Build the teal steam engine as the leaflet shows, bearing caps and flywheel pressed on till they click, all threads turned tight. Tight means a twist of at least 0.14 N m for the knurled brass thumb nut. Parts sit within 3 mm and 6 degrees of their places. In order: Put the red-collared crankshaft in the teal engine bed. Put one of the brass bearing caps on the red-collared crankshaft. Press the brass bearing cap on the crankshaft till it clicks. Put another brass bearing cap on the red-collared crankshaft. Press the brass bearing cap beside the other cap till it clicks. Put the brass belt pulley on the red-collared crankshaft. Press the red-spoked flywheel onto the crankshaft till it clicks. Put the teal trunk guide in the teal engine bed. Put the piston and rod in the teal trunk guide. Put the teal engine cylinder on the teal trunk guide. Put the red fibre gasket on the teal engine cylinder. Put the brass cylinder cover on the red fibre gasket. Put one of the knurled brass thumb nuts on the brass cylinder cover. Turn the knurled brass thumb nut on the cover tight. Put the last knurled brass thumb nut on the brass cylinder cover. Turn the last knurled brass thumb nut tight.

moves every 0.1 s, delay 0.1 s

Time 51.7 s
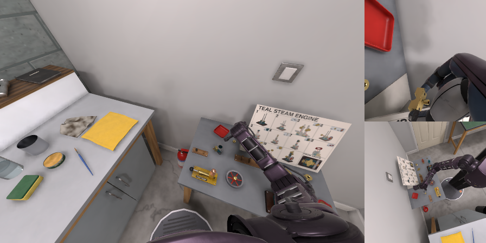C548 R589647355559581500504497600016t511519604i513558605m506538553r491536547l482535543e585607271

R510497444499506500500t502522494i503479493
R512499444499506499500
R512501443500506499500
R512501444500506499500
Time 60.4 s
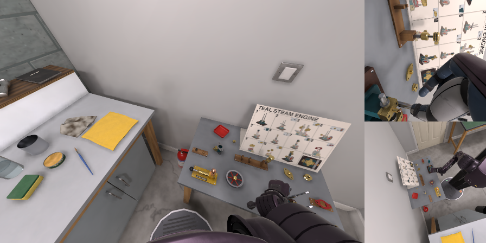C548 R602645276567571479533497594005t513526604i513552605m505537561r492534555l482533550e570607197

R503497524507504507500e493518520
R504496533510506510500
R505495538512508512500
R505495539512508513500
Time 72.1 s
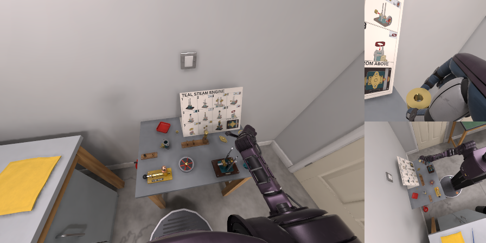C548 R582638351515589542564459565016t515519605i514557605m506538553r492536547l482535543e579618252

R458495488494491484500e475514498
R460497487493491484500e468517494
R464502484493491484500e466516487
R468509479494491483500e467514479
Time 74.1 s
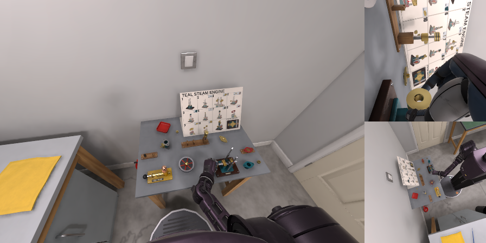C548 R544661315570562535485464592017t515518605i512558605m506538554r492536547l482535543e555626224

hold
R499500502
hold
hold
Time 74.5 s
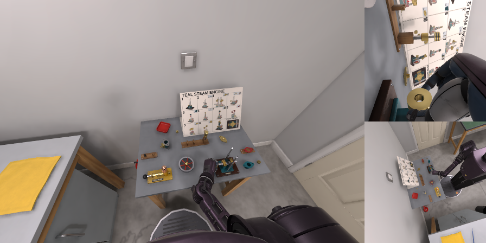C548 R544661315570563535485464592017t514518604i512558605m506538554r492536547l482535543e555626224

hold
R502499499500500499500
R506498499501499498500
R507498499
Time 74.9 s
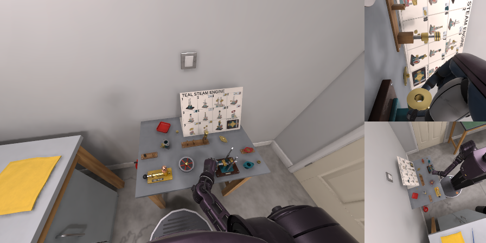C548 R545661315570562535485465592017t514518604i512558605m506538554r492536547l482535543e556626224

R506499500500500499500
R504500501
R504500501
Ri501492499
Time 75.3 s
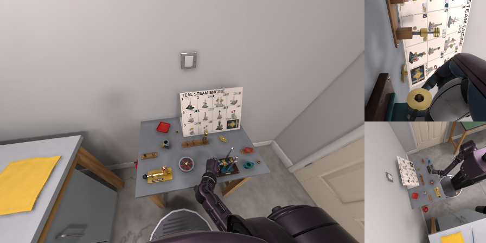C548 R547661315571561536484464592017t514518604i512558605m506538554r492536547l482535543e557625224

Rt500510498i501490498m500500499
Rt500512498i502488497
Rt500514497i502486496l500500499
Rt501515496i503485495
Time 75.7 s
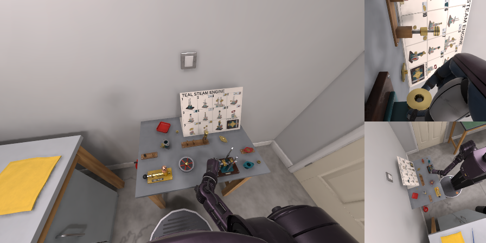C548 R548661315571561536484464592016t514519604i513557605m506538553r492536547l482535543e558625224

Rt501517496i503484495
R501500501
R504500501
R507499502i501484495
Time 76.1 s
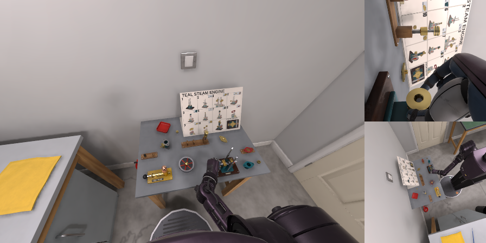C548 R548661315571561536484464592016t514519604i514557605m506538553r492536547l481535542e558625224

R508499502e509498502
R506500501e508498502
hold
hold
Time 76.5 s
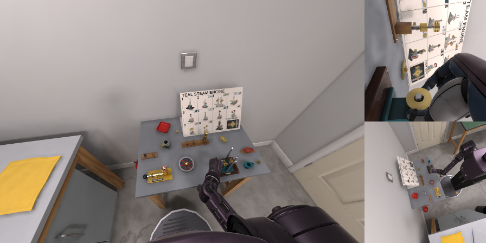C548 R551661316571561536484464592016t515519604i513557605m506538553r492536547l481535542e561625224

hold
Rt500509498i501492498
Rt500499500i500499500
Rt500498500i500502500
Rt500496500i500504500
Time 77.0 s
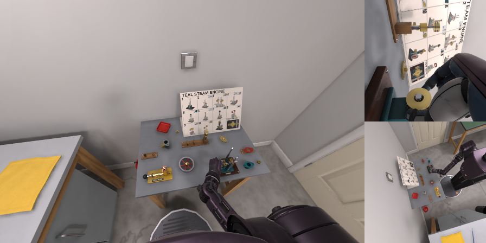C548 R551661316571561536484464592017t515518604i512557605m506538553r492536547l481535542e561625224

Rt499495500i500507500m500499502r500500501l500500501
Rt498496500i500507500m500500505r500499504l501498504
Rt498498500m500500505r500499503l500499503
Rt498500500m500500505r500498505l501498503
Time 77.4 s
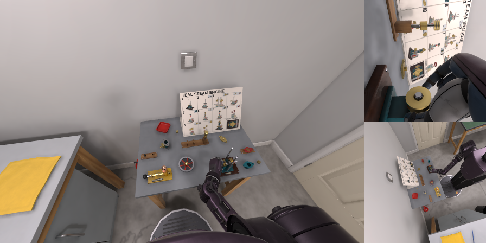C548 R551661316571561536484464592025t515513605i512564605m506537555r492536549l482534544e561624224

R496495500m500499504r500499504l500500504
R490488499m500499504r500499504
R484480498r500500502
R480475497r500500501
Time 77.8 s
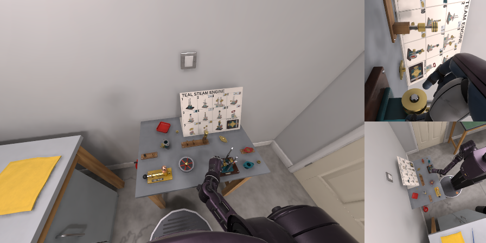C548 R550659316571561536484464592026t513513605i512566605m506537561r492534554l482533549e560625224

R482479497r500500501l501500501
R489488498
hold
hold
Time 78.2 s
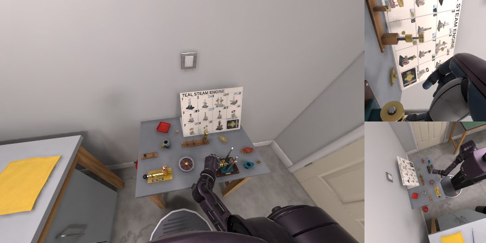C548 R544651315571561535484464592026t513513605i512566605m506537562r492534555l482533550e557625223

hold
hold
Rt500495500i500507500m499501504r500500501
Rt500481500i501522497m498510521r499501512l500499503
Rt499468493i504533491m498539534r497520535l499504523
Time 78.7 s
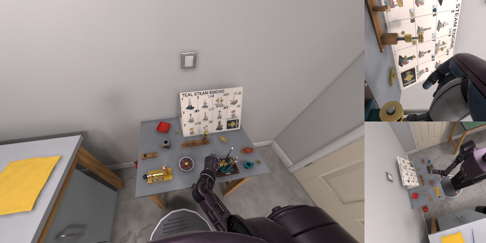C548 R544651315571561536484464592027t513512605i512567605m505537563r492534556l483533550e556625223

Rt498465487i505532488m498566525r496555538l495532538
Rt500474484i504524487m500564507r497575518l492567521
Rr500559498l491567497
Rl497539484
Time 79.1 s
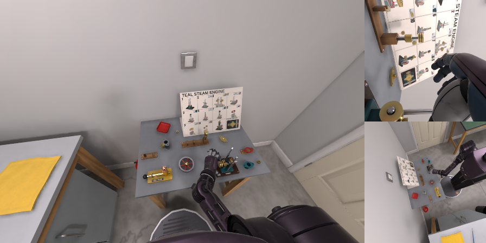C548 R544651315571561536484464592080t512474595i517604594m503596597r488582598l478563590e556625223

Rm500504498r501508495l500512489
R498501500500499500500t500502503i500495505m500494505r501495504l503496504
R494503501498496500500t500510509i500488509m500488509r500489508
R488505502496492501500t500511509r500492506
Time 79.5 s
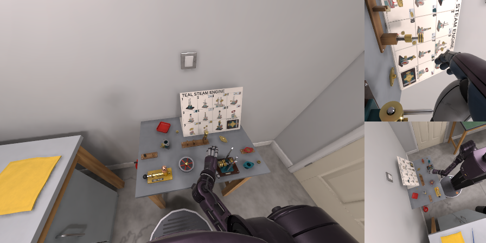C548 R544651315571561536484464592080t513470590i517609590m504609592r489609589l475601575e557625223

R481507503493488502500i500497501m500499500l501500500
R476509504491485503500t500498498i500498502m500498501r500498502l500499500
R474510505490483503500t500498498
R474510505490482503500t500499499
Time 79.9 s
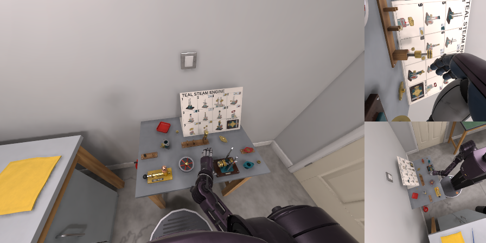C548 R537654316563566540471472591080t513479598i517600597m504601598r489601596l477597579e559625225

R474511504490482503500e516498517
R474511504490482504500t500502502
R474511505490482504500t500507504i500495502m500498501
R474510505490483503500t501520507i500488504m500493502
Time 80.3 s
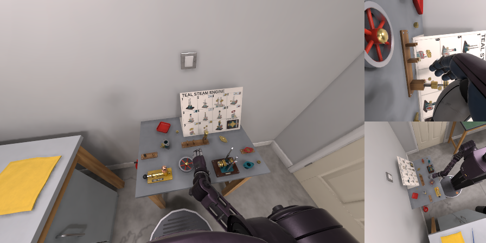C548 R526659318550574545450483585080t513479597i517598599m504599600r489599597l476596579e564625231

R474510505490483503500t500501500i500501499m500500501
R475510505490483503500t500495498m500502500l500499502
R475511505490482504500
R475511505491483504500l500500501
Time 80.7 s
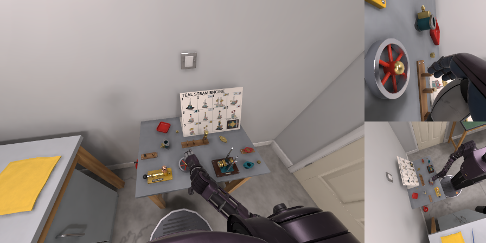C548 R515663319536582544431491572080t513485600i517596600m504597601r489599597l476596579e567624241

R479509505492486503500
R483506503494489502500l500501499
R490503502496493501500
hold
